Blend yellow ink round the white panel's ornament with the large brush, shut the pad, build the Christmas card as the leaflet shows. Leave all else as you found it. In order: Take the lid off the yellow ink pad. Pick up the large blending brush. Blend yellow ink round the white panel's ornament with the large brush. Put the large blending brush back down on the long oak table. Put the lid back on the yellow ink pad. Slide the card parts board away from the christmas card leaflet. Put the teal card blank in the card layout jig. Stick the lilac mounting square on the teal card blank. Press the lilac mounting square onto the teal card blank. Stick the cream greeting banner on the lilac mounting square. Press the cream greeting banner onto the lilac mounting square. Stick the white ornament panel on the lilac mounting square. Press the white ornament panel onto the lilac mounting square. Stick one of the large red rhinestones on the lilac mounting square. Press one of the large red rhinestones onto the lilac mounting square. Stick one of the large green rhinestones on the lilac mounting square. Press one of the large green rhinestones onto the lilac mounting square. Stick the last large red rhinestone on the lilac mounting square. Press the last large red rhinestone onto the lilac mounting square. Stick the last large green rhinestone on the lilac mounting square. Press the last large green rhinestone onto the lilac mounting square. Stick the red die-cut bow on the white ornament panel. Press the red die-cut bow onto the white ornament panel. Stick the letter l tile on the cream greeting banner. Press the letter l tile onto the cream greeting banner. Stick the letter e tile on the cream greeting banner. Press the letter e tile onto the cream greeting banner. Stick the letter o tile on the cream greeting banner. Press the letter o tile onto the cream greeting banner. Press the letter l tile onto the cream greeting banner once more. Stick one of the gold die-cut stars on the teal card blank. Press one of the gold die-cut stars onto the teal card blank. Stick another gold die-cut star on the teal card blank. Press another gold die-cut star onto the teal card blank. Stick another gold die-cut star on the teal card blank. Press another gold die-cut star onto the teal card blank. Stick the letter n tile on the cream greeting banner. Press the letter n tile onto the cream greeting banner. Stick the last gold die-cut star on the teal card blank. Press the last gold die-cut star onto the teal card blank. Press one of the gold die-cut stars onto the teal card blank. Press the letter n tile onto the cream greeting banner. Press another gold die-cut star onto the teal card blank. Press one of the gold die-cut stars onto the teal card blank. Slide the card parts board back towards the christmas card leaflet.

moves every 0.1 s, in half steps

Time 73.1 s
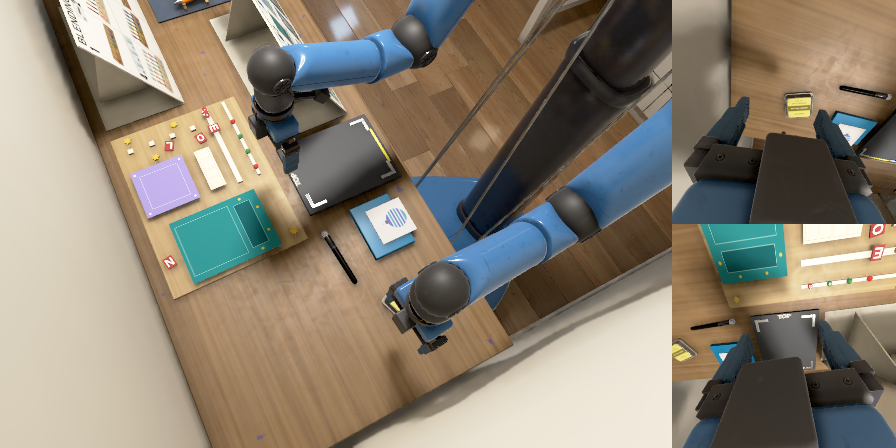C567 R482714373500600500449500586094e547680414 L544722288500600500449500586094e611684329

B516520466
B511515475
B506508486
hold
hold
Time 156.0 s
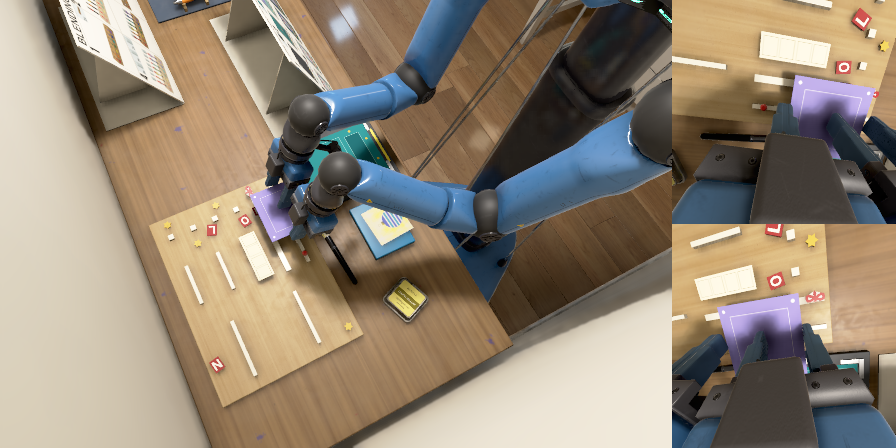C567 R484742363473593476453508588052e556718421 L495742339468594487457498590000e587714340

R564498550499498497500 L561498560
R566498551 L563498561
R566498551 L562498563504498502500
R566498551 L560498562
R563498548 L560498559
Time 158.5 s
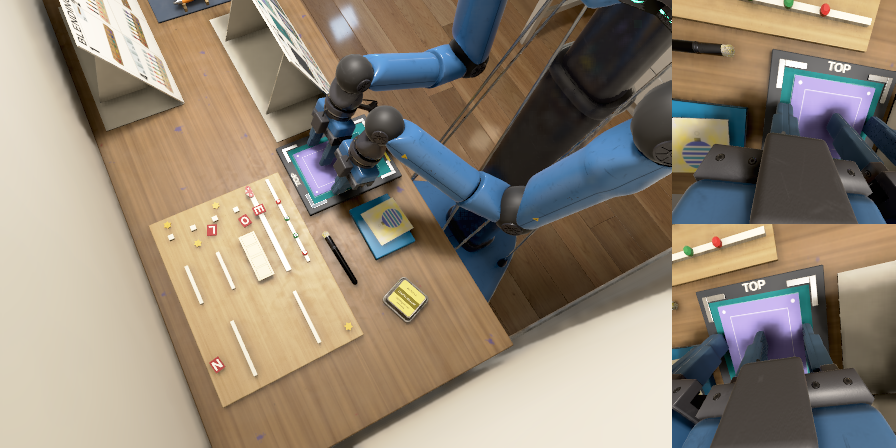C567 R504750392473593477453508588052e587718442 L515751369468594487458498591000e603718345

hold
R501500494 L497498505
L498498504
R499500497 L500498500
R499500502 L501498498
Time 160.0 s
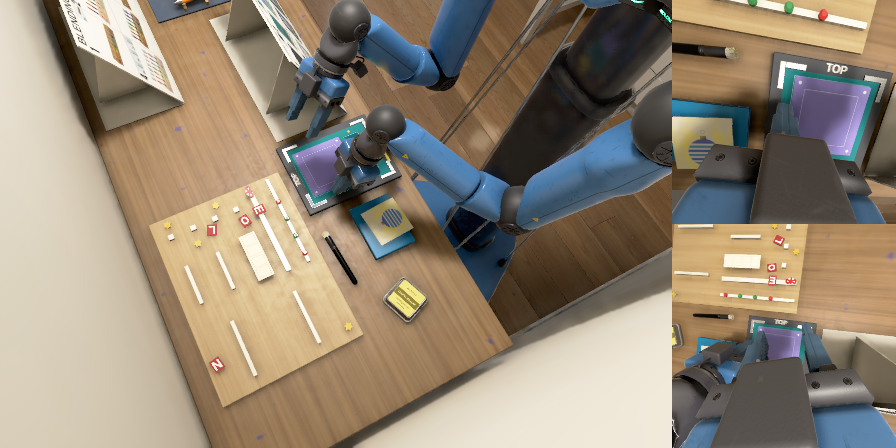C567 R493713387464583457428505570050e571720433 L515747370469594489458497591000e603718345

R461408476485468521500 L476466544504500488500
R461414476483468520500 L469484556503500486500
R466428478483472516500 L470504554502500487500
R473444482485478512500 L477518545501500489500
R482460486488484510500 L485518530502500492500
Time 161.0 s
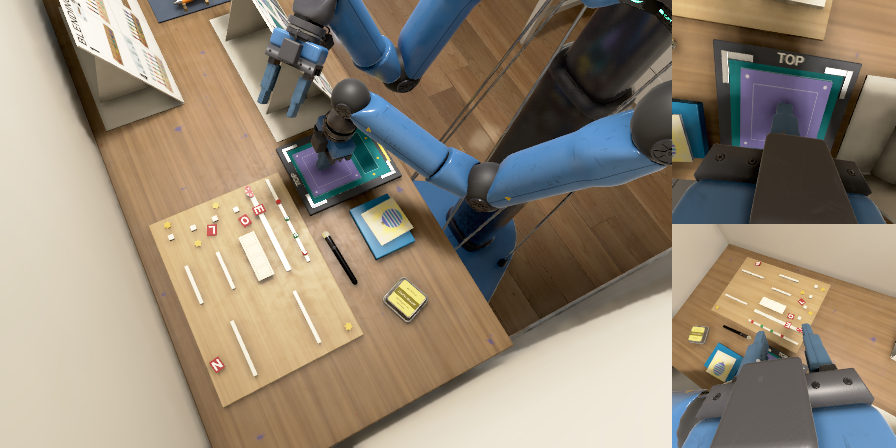C567 R483691380466567433411500545050e548717429 L506751384481598491458500591000e587712354

L500512500
L500514500
hold
hold
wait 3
R496502500
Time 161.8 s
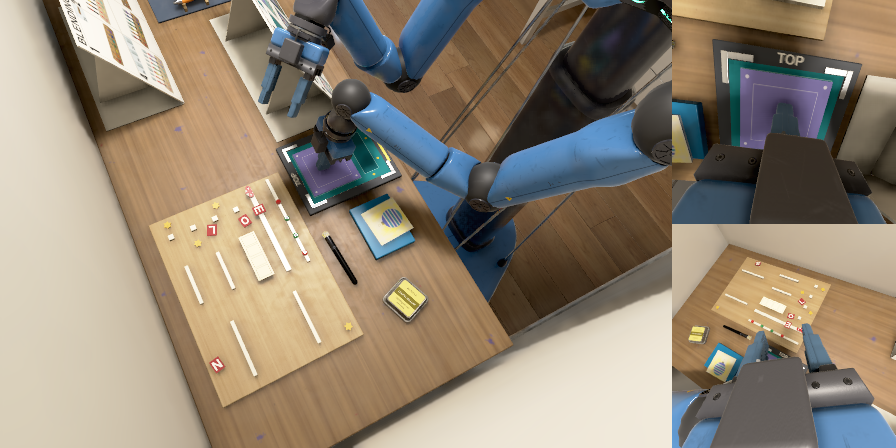C567 R483691380466567434411500545050e549717429 L506751384481598492458500591000e587712354

hold
hold
hold
R501524467511486501495 L500486496
R503550432521472502500 L501460485
R502560420526468502500 L503456454
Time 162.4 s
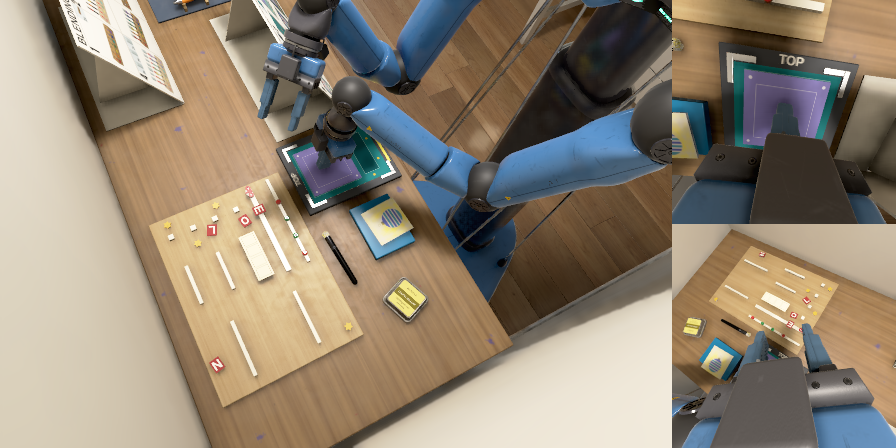C567 R483697373472571436407496536050e548717426 L506747383481598491458500591000e586712354

R499560423526470502500 L508472421
R495560426526472502500 L513486403
R490562427528472503500 L514490402
R485564432528472503500 L511494403
R482566435529472501500 L511496403
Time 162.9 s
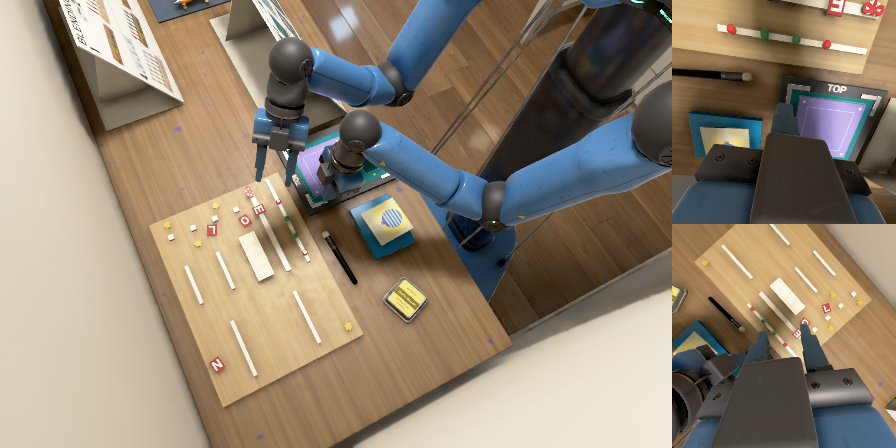C567 R481714353487586451401489506045e542713415 L510742358481598492458499591000e592715345

R479566435530472502500 L511496403
R479566435532470503500 L511496403
R477566439535468502500 L511496403
R477566444538466501500 L512494401
R476560454536466500500 L511494403
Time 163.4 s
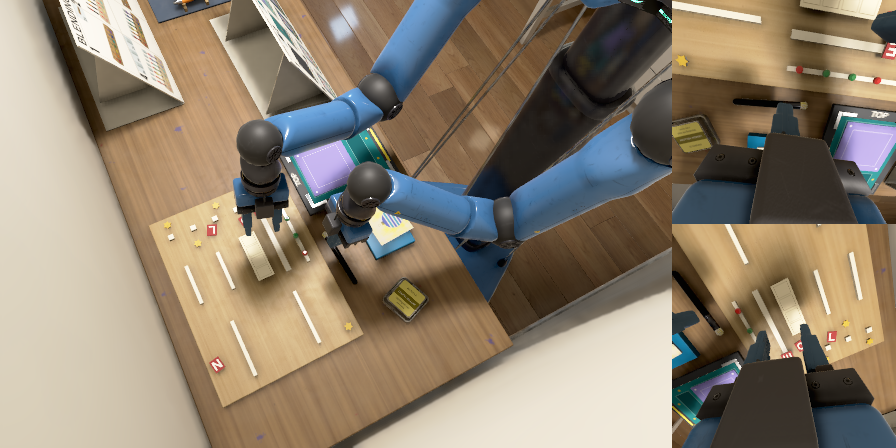C567 R476731337496597475403490477045e533704399 L513741334481598492458499591000e597717337

R479548467534468499500 L512494405
R484534478527476500500 L511496416
R491520487518484500500 L508496430
R496510494509492500500 L506496449
R498502499 L506498467
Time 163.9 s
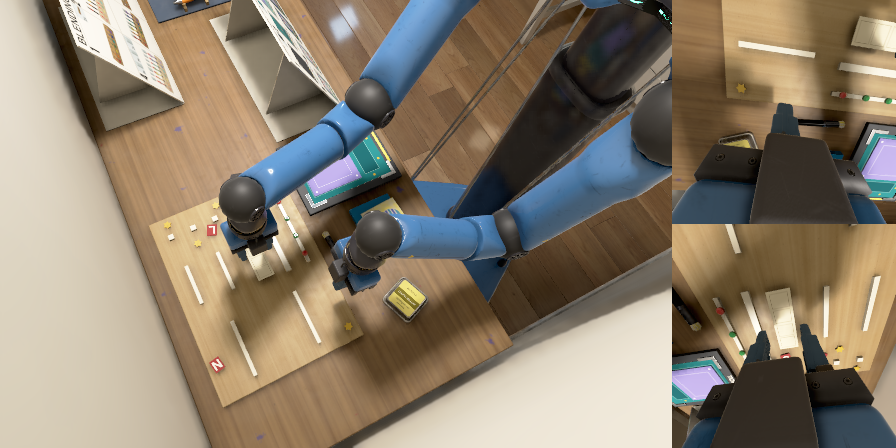C567 R472742330500600500411500454045e527693387 L516740311481598492458499591000e597717332

L503498486
L500498496
hold
hold
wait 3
R503498499
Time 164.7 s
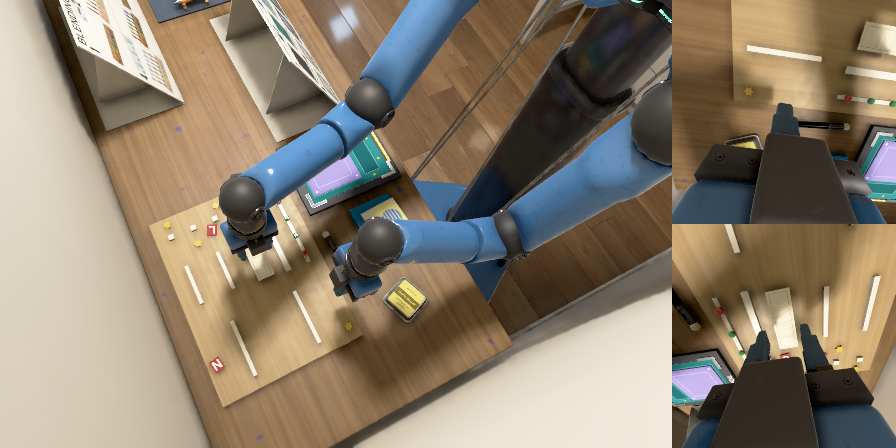C567 R472742330500600500411500454045e527693387 L516739308481598492458500591000e597717331

hold
hold
hold
R502524501
R502548501500498500500
R502544501
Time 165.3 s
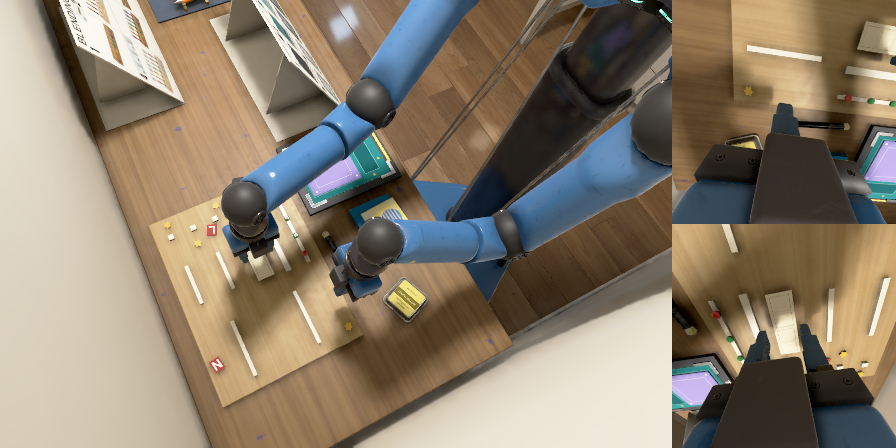C567 R472746330500600500411500454045e527694387 L516739308481598492458500591000e597717331

R500524500
R500514500
R500510500
hold
hold
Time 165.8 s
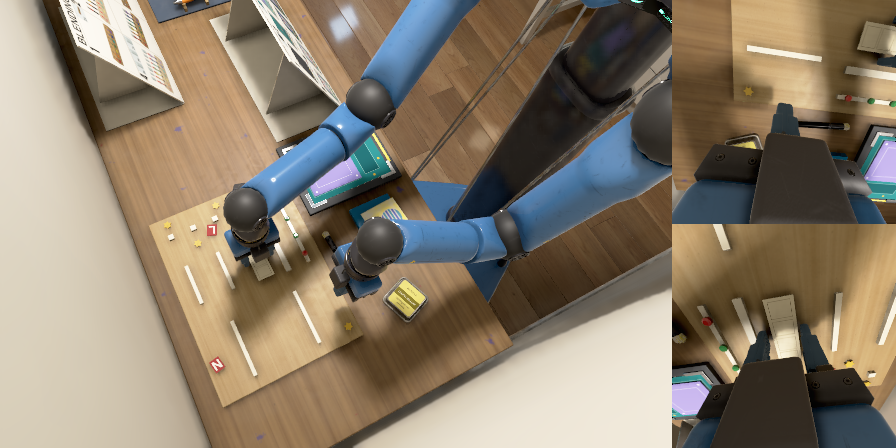C567 R472751330500600500412500453045e527694388 L516739308481598492458500591000e597717331

R500500500500500500484
hold
hold
R500498500
hold
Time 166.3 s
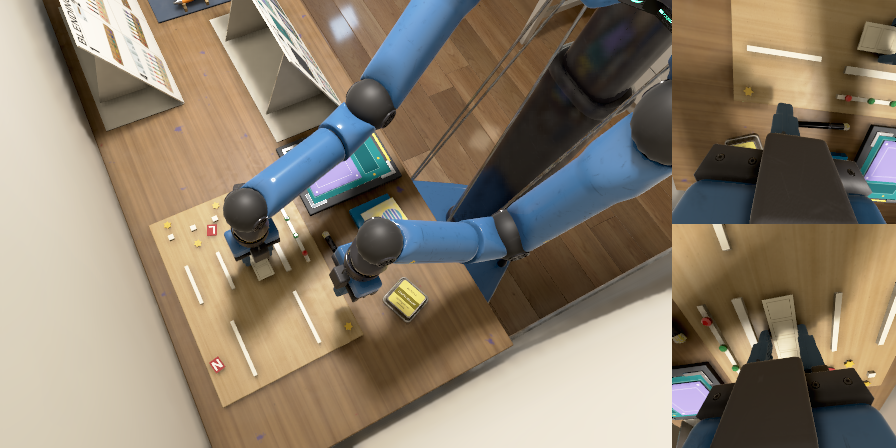C567 R472752330500600500412500453039e527694388 L516739308481598492458500591000e597717331

hold
hold
hold
R500480500
R500460500
R502454501
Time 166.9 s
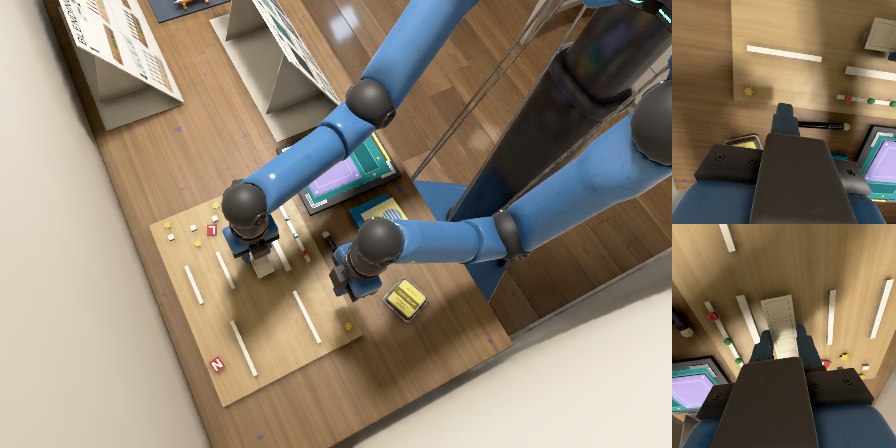C567 R472746330500600500412500453035e527694387 L516739308481598492458500591000e597717331

R502460501
R500470500
R500478500
hold
hold
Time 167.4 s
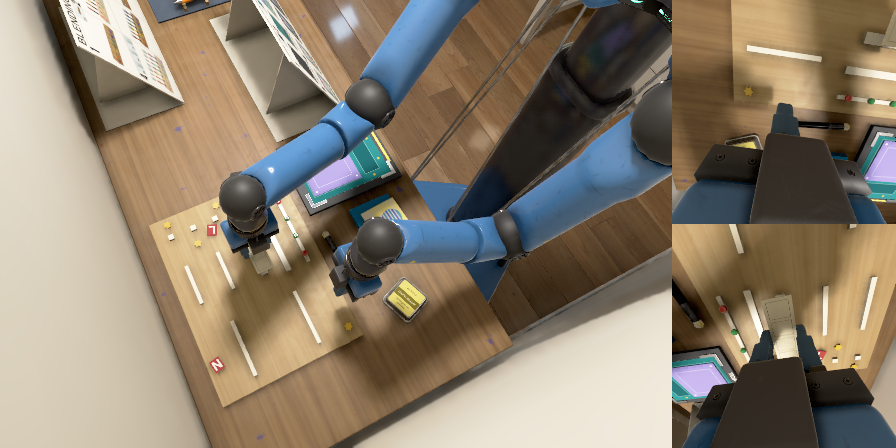C567 R472740330500600500412500453035e527693387 L516739308481598492458500591000e597717331

hold
R500498500
hold
R500490500e502492501 L500490500e500492500
R502474501e502476501 L500474500e500474500
R502458501e502462501 L502458501e500460500
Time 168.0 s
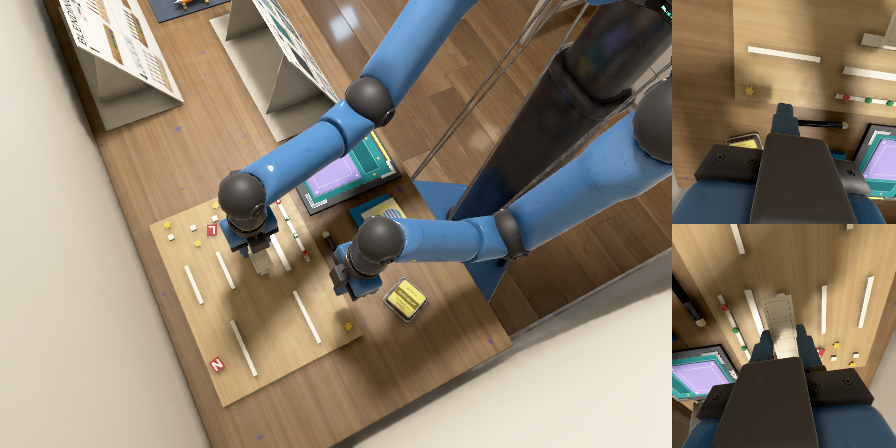C567 R472737330500600500412500453035e527691387 L516737308481598492458500591000e597714331

R502450501e500458500 L502450501e498456499
R500450500e500458500 L502450501e496458500
R500458500e500460500 L500458500e498460499
R500472500e502462501 L498472499e504462502
L500488500
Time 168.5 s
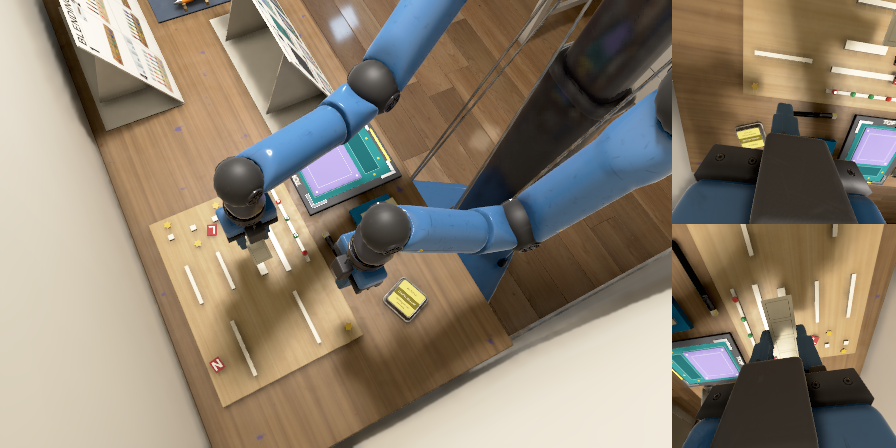C567 R472726330500600500412500453035e527679387 L516725308481598492458500591000e597703331

R500498500
hold
hold
hold
R529510531499500502500
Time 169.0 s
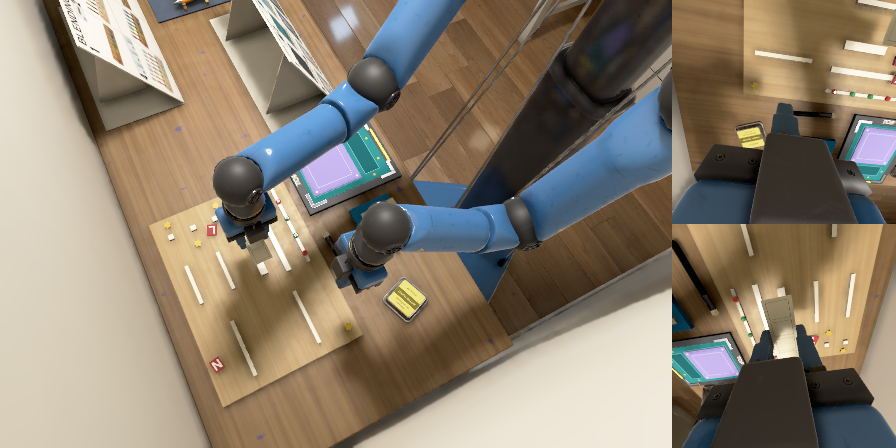C567 R472725330500600500412500453035e527679387 L516725308481598492458500591000e597702331

R559522561498500504500
R568526575
R567524576501500503500 L501498503
R567526576
R563526575
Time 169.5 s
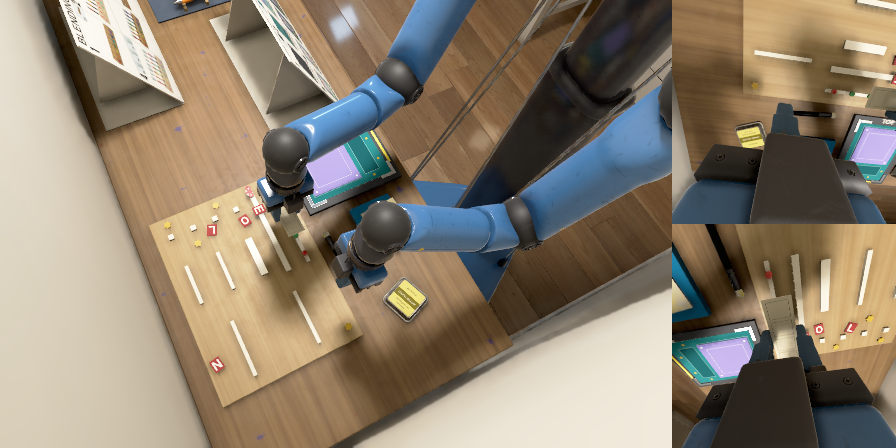C567 R489732349497600499412497453035e544696404 L516725308481598492458500591000e597702331

R563524575
R564522577
R564520577
R564518577
R566516578
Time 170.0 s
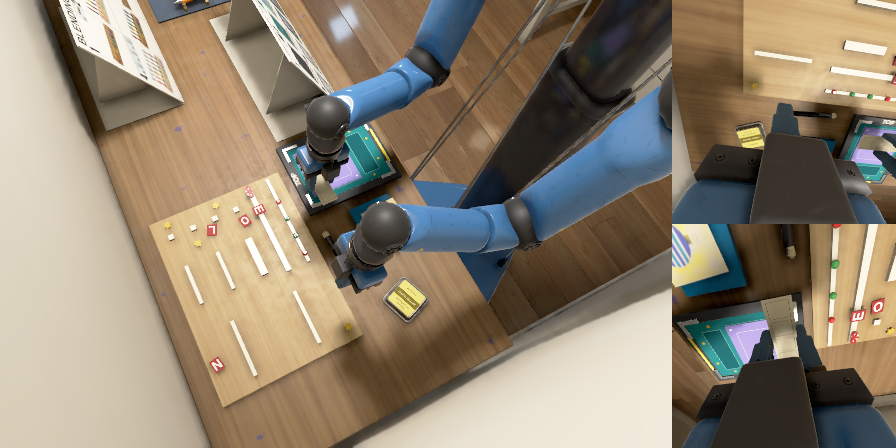C567 R506738370497600499412497453035e562705424 L516725308481598492458500591000e597702331

R567514576501502498500
R566512574
R566512574502500496500
R559508566502500496500
R549504554
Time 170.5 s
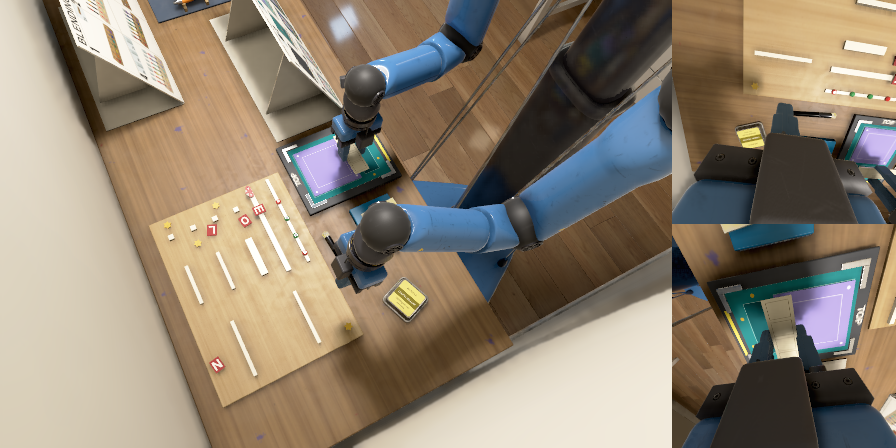C567 R524741390499600499411499454035e581705442 L516725308481598492458500591000e597702331

R536502539501502498500
R525502526
R512502513
R504500502
hold
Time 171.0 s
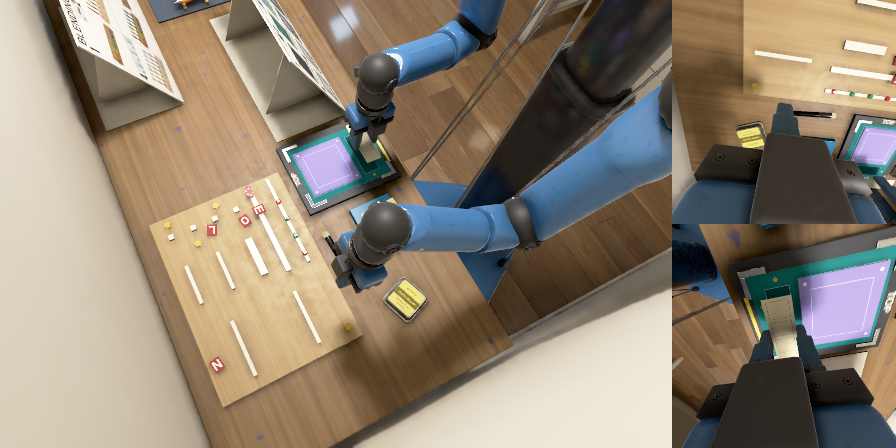C567 R529741396499600500411499455035e588703448 L516725308481598492458500591000e597702331

R500500500
hold
hold
R501530498
R502558496
R502550496
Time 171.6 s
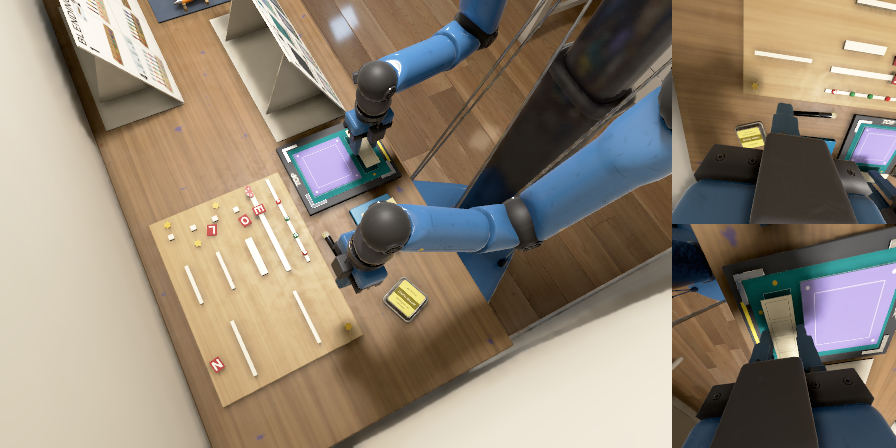C567 R530748396500600500411500455035e588703449 L516725308481598492458500591000e597702331

R501526498
R500512500
R500504500500500500510
R500502500500500500504
R500500500
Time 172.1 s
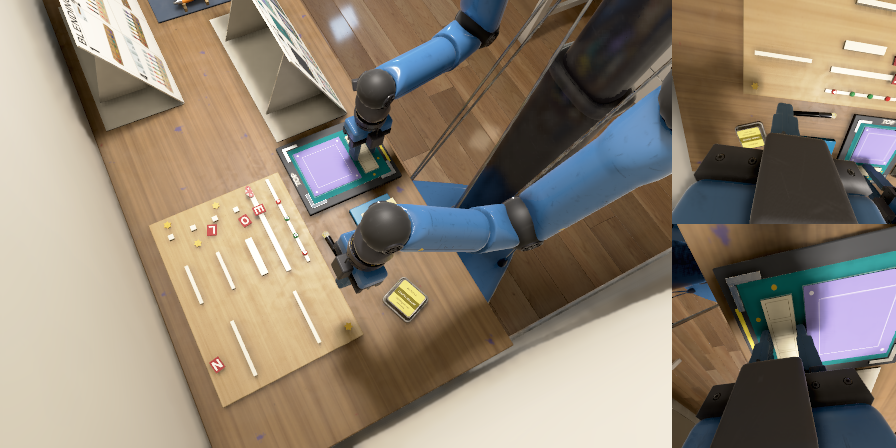C567 R530752396500600500411500455035e589703449 L516725308481598492458500591000e597702331

R500492500
R500484500500500500465
R500488500
hold
R500498500
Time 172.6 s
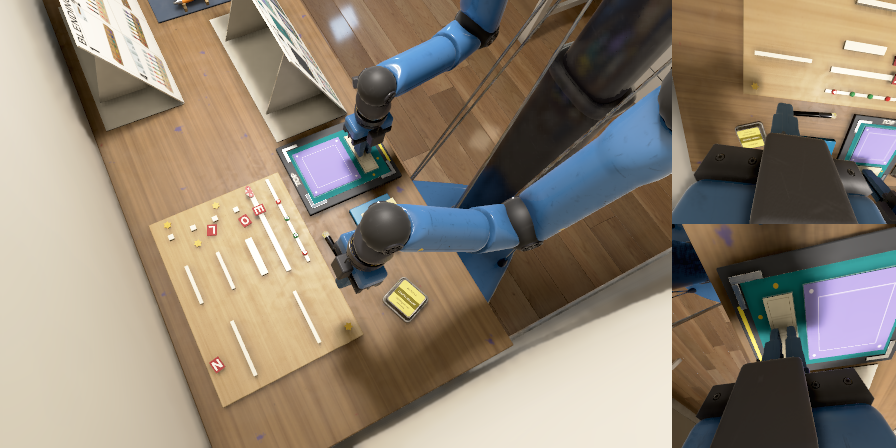C567 R530750396500600500411500455010e589703449 L516725308481598492458500591000e597702331

R500500500
R499510502
R501518503
R501514503
hold
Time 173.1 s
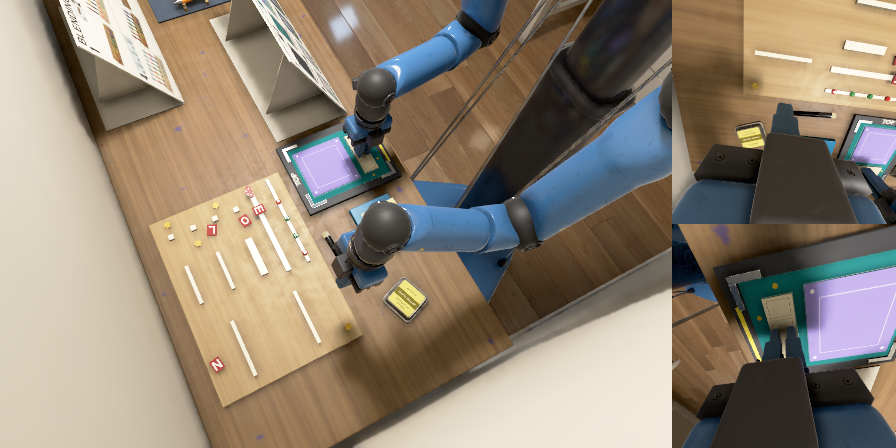C567 R530751396499600500411499455010e589703449 L516725308481598492458500591000e597702331

hold
hold
R501482498501502498500
R504458488501510498540
R511458461500536500540
R519474436500562500540
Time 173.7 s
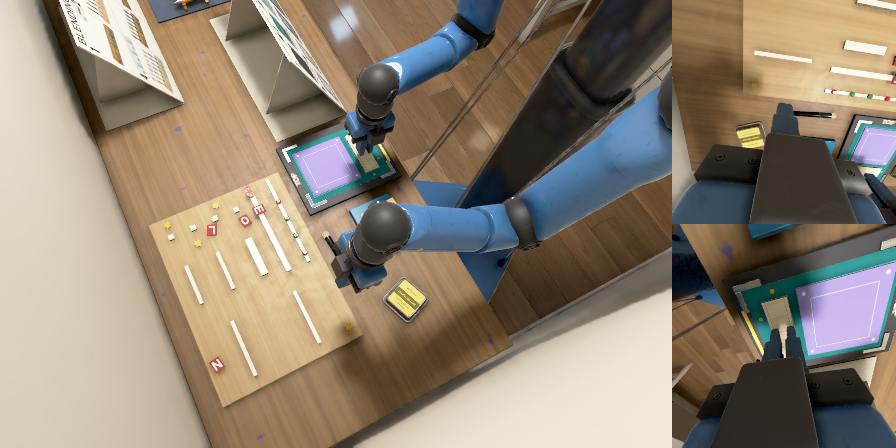C567 R531745392500600500406500466010e586704448 L516725308481598491458500591000e597702331

R523486424500574500540
R525494421498576499540
R523496420498576499540
R523494420499578497540
R525494421499578497534
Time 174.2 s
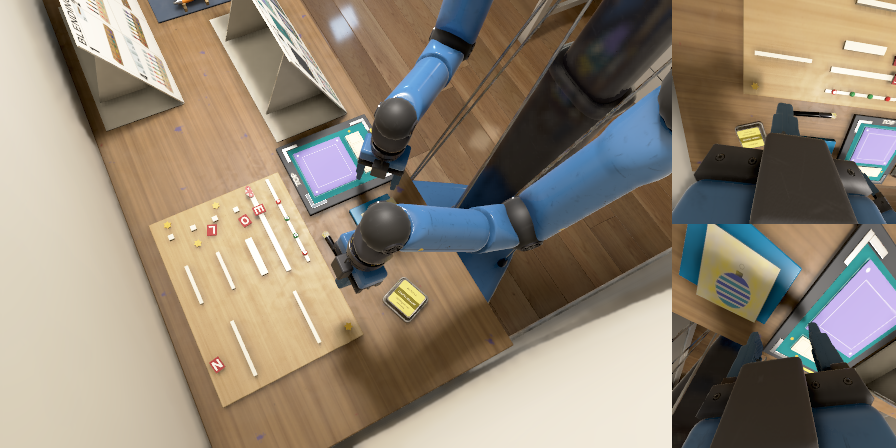C567 R537743371500600500407500537074e574706438 L516725308481598491458500591000e597702331

R525496421498576499500
R520496429498566499500
R518496442498556499500
R513496457500542500500
R507498472500526500500
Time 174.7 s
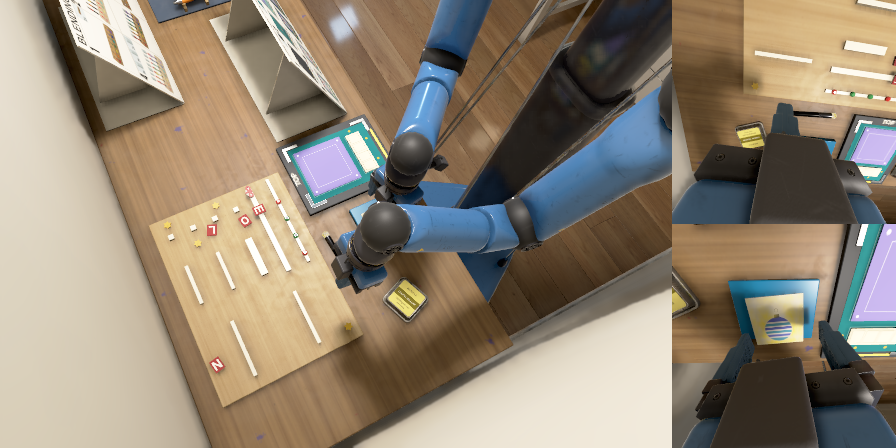C567 R543742353500600500443499582094e569705426 L516725308481598492458500591000e597702331

R505498487498512499500
hold
hold
hold
R500500500
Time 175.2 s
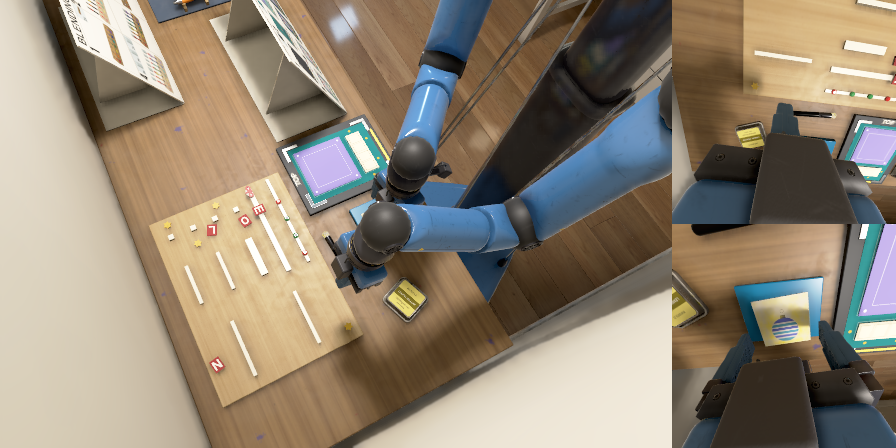C567 R543741352500600500447500585094e568705425 L516725308481598492458500591000e597702331

hold
hold
R500526500501502498500
R499550497
R498544499
R500526500
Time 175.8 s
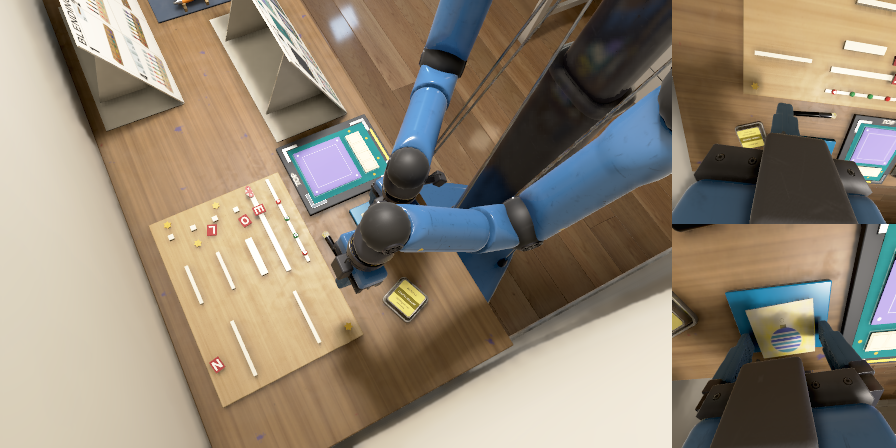C567 R543750351501600500448500585094e569705425 L516725308481598492458500591000e597702331

R500514500
R500508500
R500504500
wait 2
R500500500500500500486
hold
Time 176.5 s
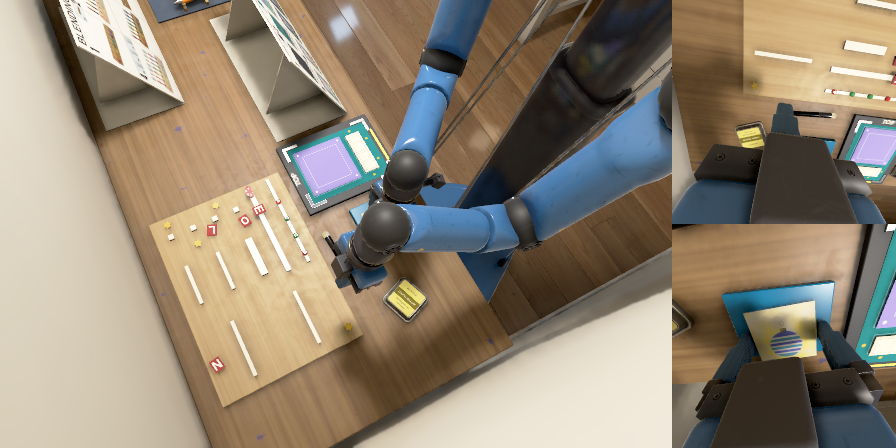C567 R543752351501600500448500585094e569705426 L516725308481598492458500591000e597702331

hold
R500498500
hold
hold
R500500500500500500494
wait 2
R495470506
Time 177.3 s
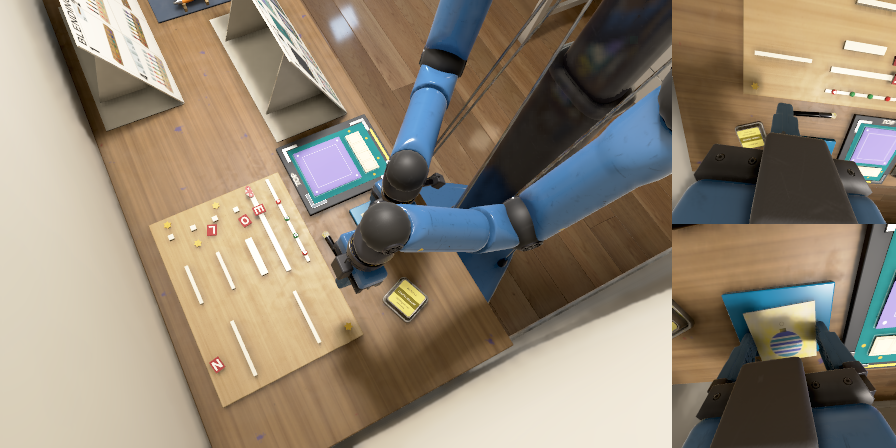C567 R543751352501600500448500585085e569705426 L516725308481598492458500591000e597702331

R484444519
R461458541502504501500
R439482563502506501500
R428494576
R427496577500504500500
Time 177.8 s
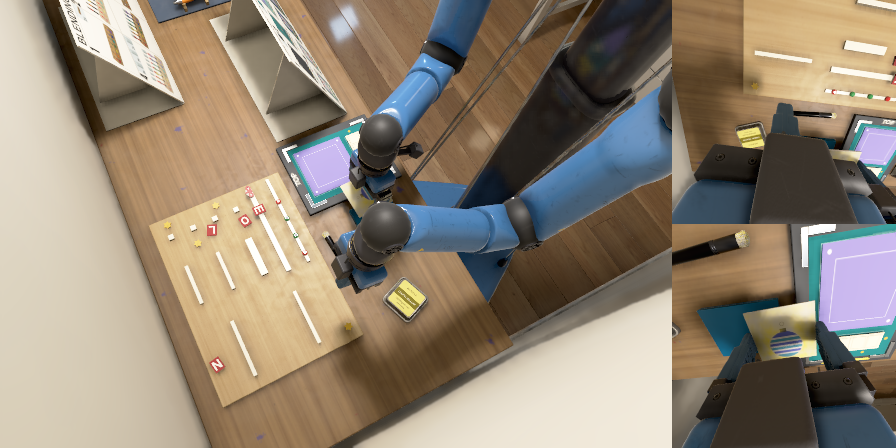C567 R531743364501600500450501587085e569706430 L516725308481598492458500591000e597702331

R428496576502506501500
R431496575502506501500
R438496565502504501500
R448496554502504501500
R461498541
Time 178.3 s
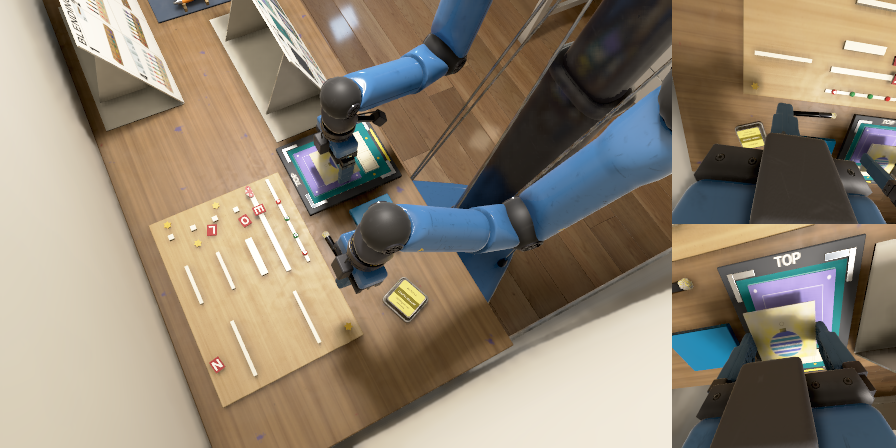C567 R512742383502600500455501589085e570706432 L516725308481598492458500591000e597702331

R475498528502502501500
R488500514
R496500504
hold
hold
hold
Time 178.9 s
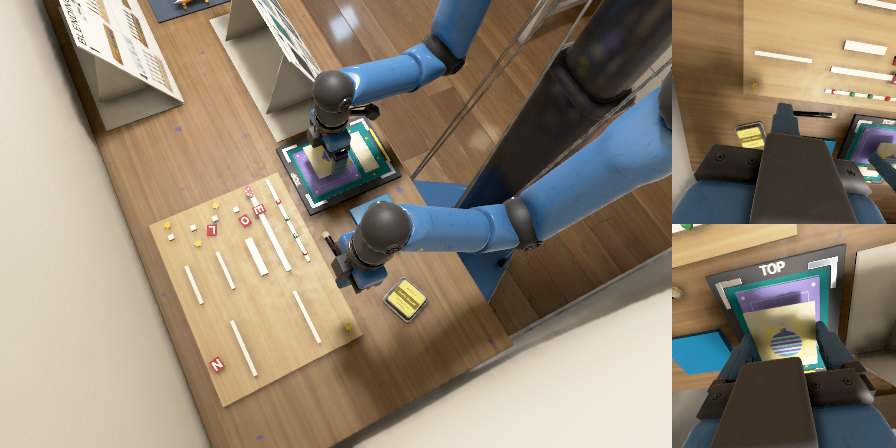C567 R509742386501600500455500589085e570706432 L516725308481598492458500591000e597702331

R501526498
R501550498
R502544501
R502526501
R500512500
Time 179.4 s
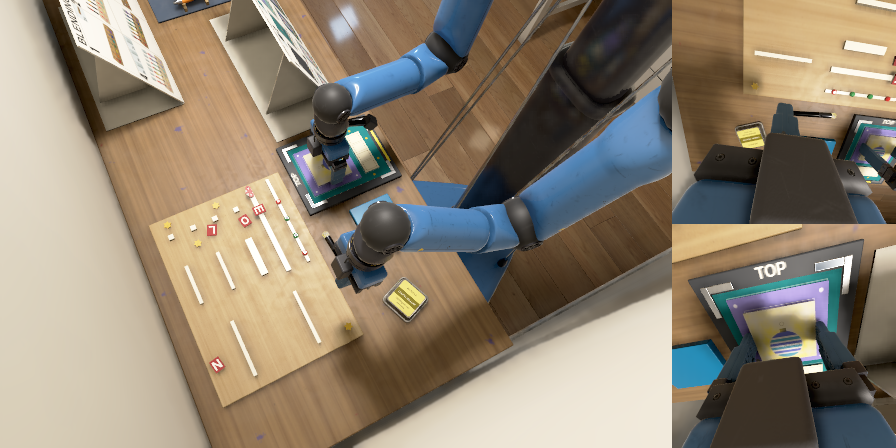C567 R509751386501600500455500589085e571706433 L516725308481598492458500591000e597702331

R500506500500500500510
R500502500500500500506
hold
hold
hold
